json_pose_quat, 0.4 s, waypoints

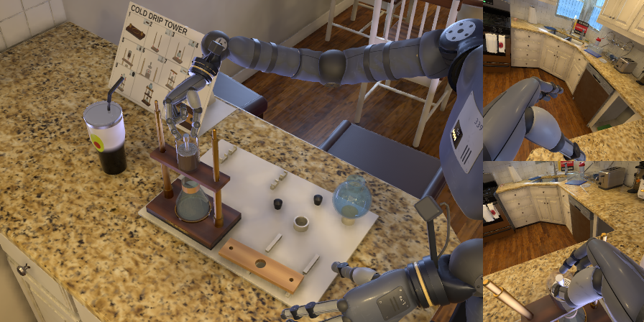R 691 -150 293, -16 68 -71, 97 25 2, 10, tips 15 30 125, 15 65 126, 6 45 65, -10 41 57, -22 41 52. L 451 368 438, 63 -50 -59, -65 -76 -5, 96, tips 15 12 123, 21 -106 124, 4 -106 125, -13 -107 122, -28 -104 102. Base. Camera 552 806 1110, 1 -73 -69, -100 -1 0
{"right": {"position": [0.691, -0.150, 0.293], "rotation": [0.293, -0.564, -0.734, -0.240], "gripper": 0.010, "thumb": [0.015, 0.030, 0.125], "index": [0.015, 0.065, 0.126], "middle": [0.006, 0.045, 0.065], "ring": [-0.010, 0.041, 0.057], "little": [-0.022, 0.041, 0.052]}, "left": {"position": [0.451, 0.368, 0.438], "rotation": [0.136, 0.831, -0.322, 0.433], "gripper": 0.096, "thumb": [0.015, 0.012, 0.123], "index": [0.021, -0.106, 0.124], "middle": [0.004, -0.106, 0.125], "ring": [-0.013, -0.107, 0.122], "little": [-0.028, -0.104, 0.102]}, "base": [0.000, 0.000, 0.000]}

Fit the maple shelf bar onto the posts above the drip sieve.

{"right": {"position": [0.673, -0.168, 0.325], "gripper": 0.015, "thumb": [0.015, 0.026, 0.124], "index": [0.015, 0.068, 0.126], "middle": [0.006, 0.043, 0.070], "ring": [-0.010, 0.041, 0.062], "little": [-0.021, 0.039, 0.059]}}
